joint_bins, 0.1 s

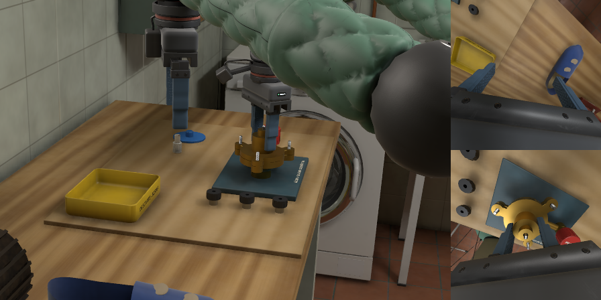R joints -41 112 44 130 103 -80 -144, 569 -359 94, 0 0 -100, 31 -95 0, 42. L joints 107 21 -87 92 -74 98 -108, 764 -57 248, 0 0 -100, 0 100 0, 110. Torso joints 563. Camera 854 987 553, -15 -93 -33, -99 14 4

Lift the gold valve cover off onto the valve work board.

128 128 128 128 129 128 128 75 128 128 128 128 128 128 128 255 128
